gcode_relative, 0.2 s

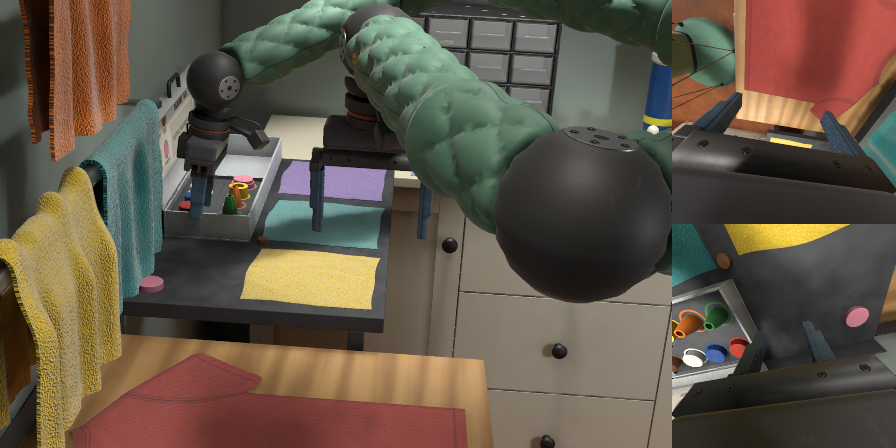R 917 -282 87, 12 0 -99, 0 100 0, 52. L 621 161 251, 0 0 -100, 100 0 0, 110. Base. Camera 561 1331 708, 8 -93 -37, -99 -10 4

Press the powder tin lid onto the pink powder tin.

T1 G91 G1 X11.7 Y35.4 Z-7.2 A0.1 B1.7 C0.0 S52.3
T2 G91 G1 X-1.0 Y-0.4 Z0.6
